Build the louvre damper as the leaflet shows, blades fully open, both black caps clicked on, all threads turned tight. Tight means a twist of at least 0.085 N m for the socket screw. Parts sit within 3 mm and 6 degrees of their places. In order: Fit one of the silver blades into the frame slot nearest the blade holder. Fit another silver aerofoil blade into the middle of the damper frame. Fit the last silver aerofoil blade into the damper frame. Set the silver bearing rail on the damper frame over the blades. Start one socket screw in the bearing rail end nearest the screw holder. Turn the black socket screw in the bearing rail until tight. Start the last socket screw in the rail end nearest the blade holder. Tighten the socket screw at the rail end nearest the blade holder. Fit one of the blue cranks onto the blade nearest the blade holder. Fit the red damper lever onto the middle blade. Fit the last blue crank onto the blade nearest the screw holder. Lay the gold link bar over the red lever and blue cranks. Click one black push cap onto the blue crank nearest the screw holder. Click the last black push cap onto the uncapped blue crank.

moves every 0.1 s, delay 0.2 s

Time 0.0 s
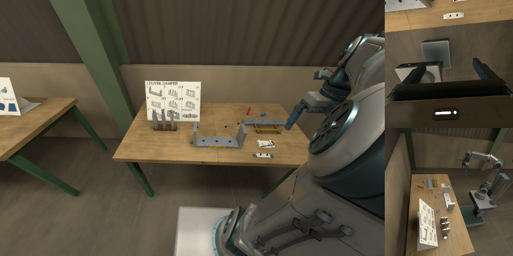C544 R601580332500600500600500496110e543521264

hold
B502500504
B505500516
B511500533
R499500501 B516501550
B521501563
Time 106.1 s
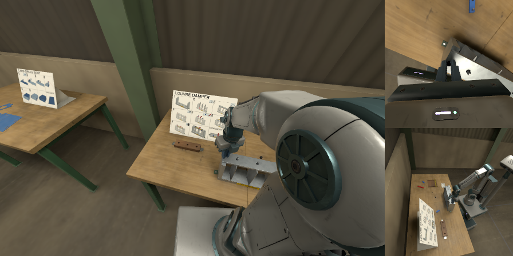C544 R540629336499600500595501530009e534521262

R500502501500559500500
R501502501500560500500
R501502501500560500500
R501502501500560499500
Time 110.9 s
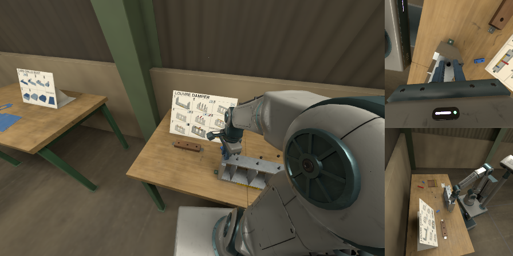C544 R540629336499600500476500597020e536521262

R500500500500441501500
R500500500500453501500
R500500500500475500500
R500500500
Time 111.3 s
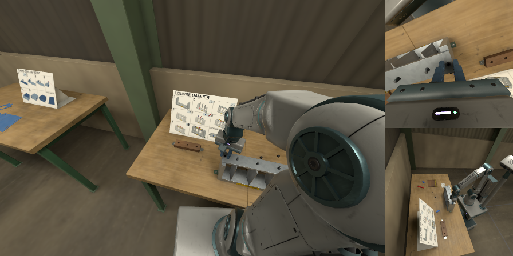C544 R540629336499600500409499541020e537521263

hold
R501500500500501500480
hold
R500500500
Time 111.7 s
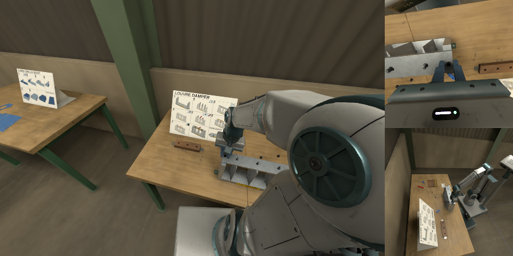C544 R540629336499600499404499529019e538521263

hold
R500500500500512500500
R500500500500534500500
R500500500500551500500
R500500500500558500500
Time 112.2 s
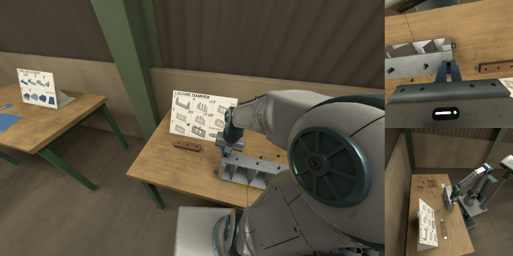C544 R540629336499600499405499530009e538521263

R500500500500559500500
R500500500500559500500
R500500500500558500500
R500500500500558500500e494500500
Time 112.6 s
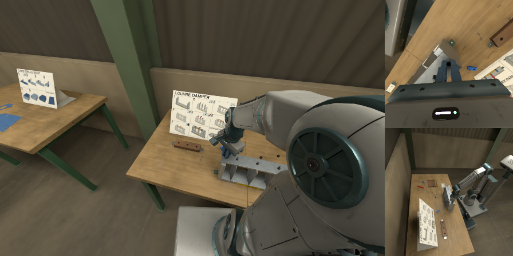C544 R540629336499600500456499590009e537521262

R499500501500559500500
R500500501500559500500
R500500501500558500500
R500500501500559500500
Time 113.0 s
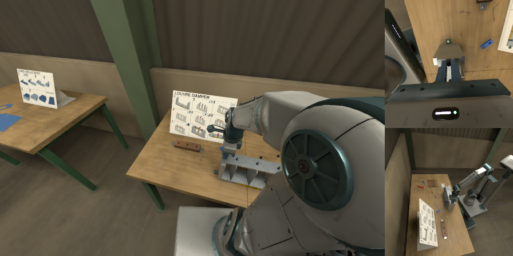C544 R540629336499600500535500594009e535521262

R500500501500559500500
R500500501500559500500
R500500501500558500500
R500500501500559500500
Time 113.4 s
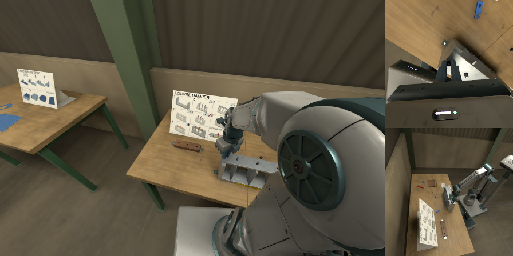C544 R540629336499600500593501538009e534521262

R500500501500559500500
R501500501500559500500
R501500501500558500500
R501500501500558500500
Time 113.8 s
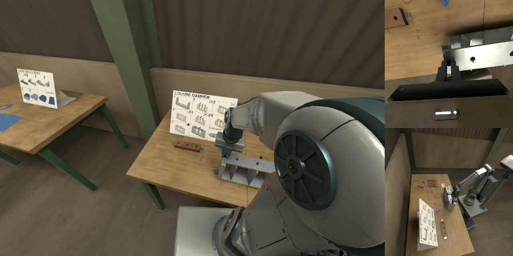C544 R540629336499600500591501458009e534521262

R501500501500559499500e494501501
R501500501500559499500
R501500501500559499500
R501500500500559500500
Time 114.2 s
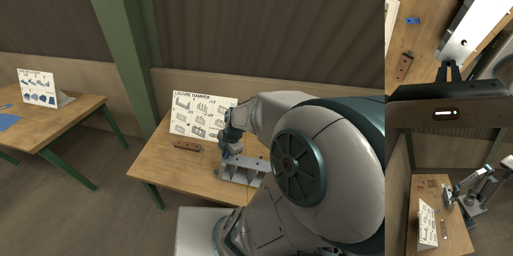C544 R540629336499600500541500409009e532521263

R501500500500559500500
R501500500500558499500
R501500500500558499500
R501500500500559499500e490501501
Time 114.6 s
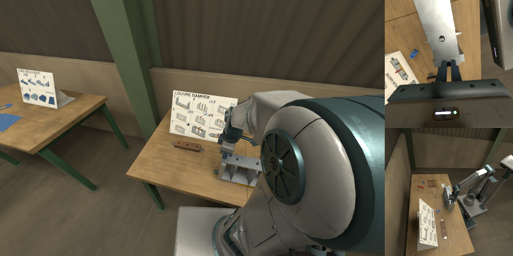C544 R540629336499600500451499413009e531521263

R501500500500547500500
R501500500500525500500
hold
hold
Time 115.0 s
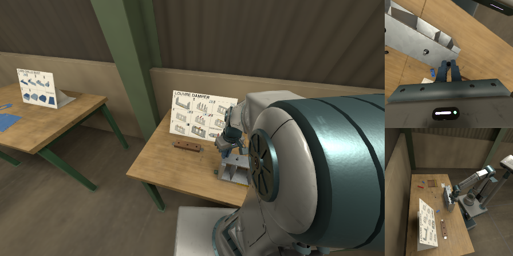C544 R540629336499600500404499472009e528522263

hold
R500500500500499500511
hold
hold
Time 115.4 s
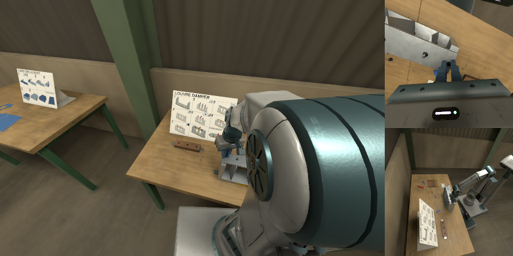C544 R540629336499600500402499478009e527522263

hold
R500500500500488500500
R501500500500466500500
R501500500500449500500
R500500500500442500500
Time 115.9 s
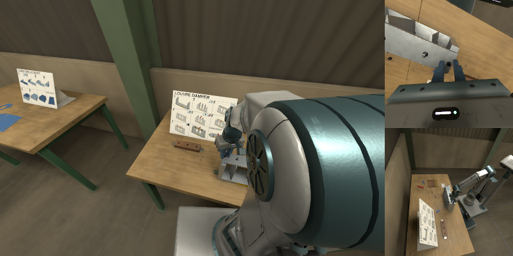C544 R540629336499600500404499472020e528522263

R500500500500441500500
R500500500500441500500
R500500500500441501500
R500499500500442501500
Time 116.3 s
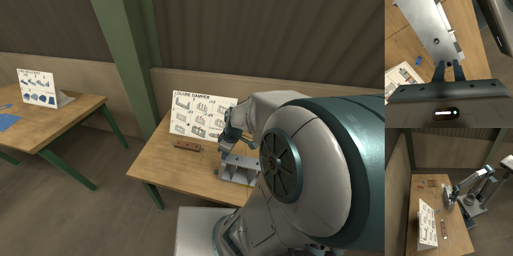C544 R540629336499600500449499414020e531521263

R500499500500442500500
R500500500500441500500
R500500500500441500500
R501500500500441500500
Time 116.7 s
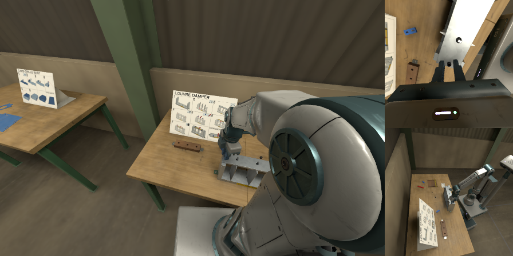C544 R540629336499600500528500404020e533521263

R500500499500442500500e499500499
R500500499500442500500
R500500500500441501500
R500500500500441501500
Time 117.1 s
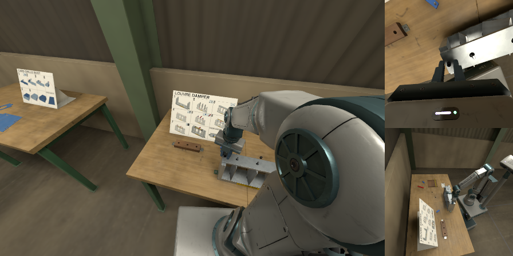C544 R540629336500600500590500456020e534521263

R500500500500441500500
R500499500500441500500
R500499500500441500500
R501500501500442500500
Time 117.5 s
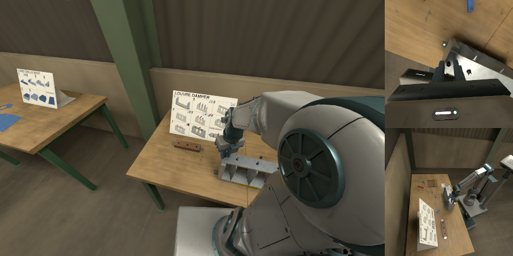C544 R540629336499600500597501526020e535521262

R500500500501442500500
R500500500501441500500
R500500499500441500500
R500500500500441500500
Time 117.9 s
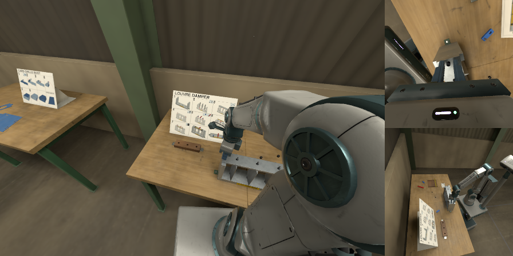C544 R540629336499600500547500588020e536521262

R500500500500442500500
R500500500500442500500
R500500500500441500500
R500500500500441500500e498500500
